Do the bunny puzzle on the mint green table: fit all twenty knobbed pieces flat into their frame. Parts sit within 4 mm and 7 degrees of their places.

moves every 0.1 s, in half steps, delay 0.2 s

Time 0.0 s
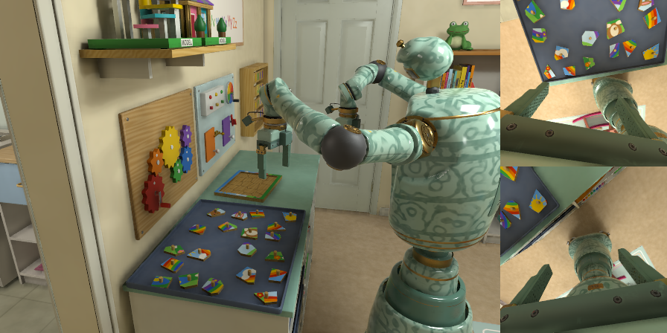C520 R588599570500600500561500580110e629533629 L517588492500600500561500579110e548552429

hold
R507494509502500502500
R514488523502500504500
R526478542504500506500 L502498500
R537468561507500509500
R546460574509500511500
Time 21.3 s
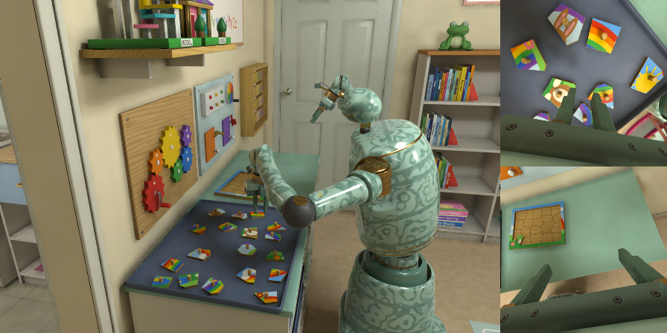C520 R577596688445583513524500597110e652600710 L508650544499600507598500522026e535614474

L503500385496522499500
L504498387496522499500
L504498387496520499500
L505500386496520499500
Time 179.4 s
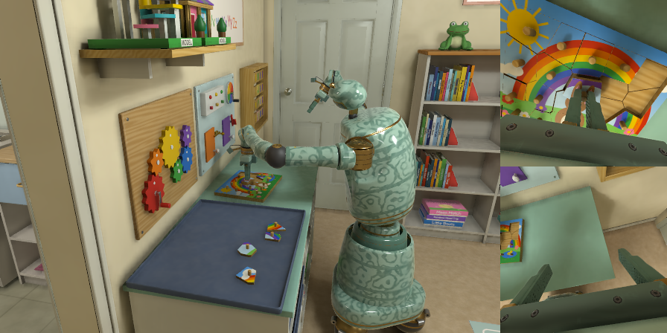C520 R582596749445583513524500597110e657599770 L496659651499600500524500597009e526608584

L500508500
L500510500
L501510498
L499508496
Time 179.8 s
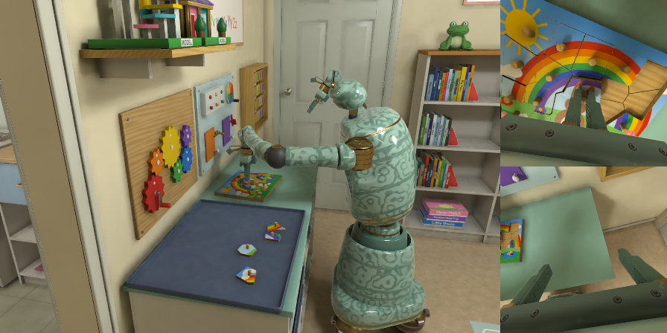C520 R582596749445583513524500597110e657599770 L496660651499600500524500597009e526609584

L497506495
L499506496
hold
hold
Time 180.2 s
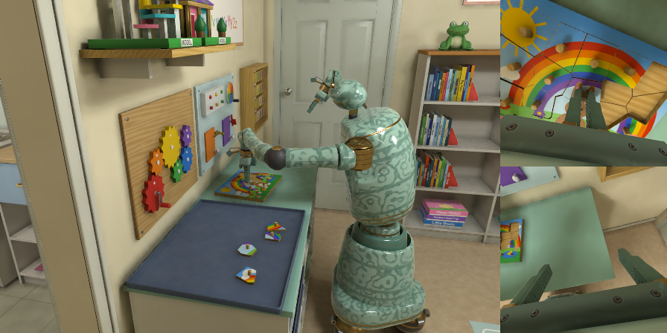C520 R582596749445583513524500597110e657599770 L496662650499600500524500597009e526610584

hold
L501502498498500499517
hold
hold
L502500501
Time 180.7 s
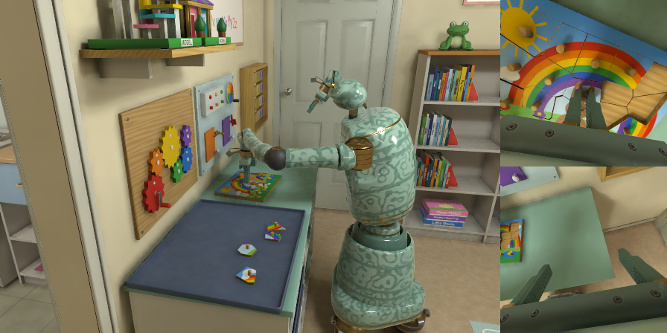C520 R582596749445583513524500597110e657599770 L496663650500600500524500597023e526610584

L502488501
L503472499
L501456479
L502448450500502500500
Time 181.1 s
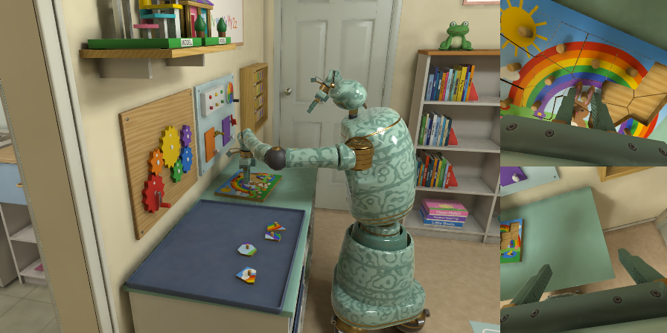C520 R582596749445583513524500597110e657599770 L496661650500600499524501597026e526609584

L502456423500504500500
L502472404500504500500
L502484393500504500500
L503494389501504498500e519508403
